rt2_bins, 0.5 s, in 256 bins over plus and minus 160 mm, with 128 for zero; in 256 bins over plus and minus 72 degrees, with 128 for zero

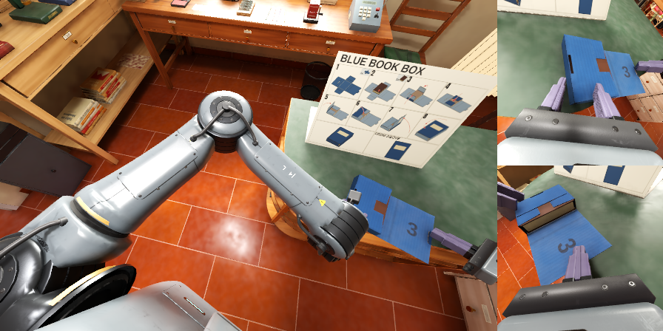R 534 -429 864, 33 77 -54, 92 -39 0, 0. L 461 -183 885, 70 -37 -61, -29 -93 23, 53. Base. Camera 212 32 1421, 36 22 -91, 52 -85 0

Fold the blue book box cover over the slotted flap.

0 128 117 128 128 128 128 255 128 128 128 128 128 128 114 128 128 128
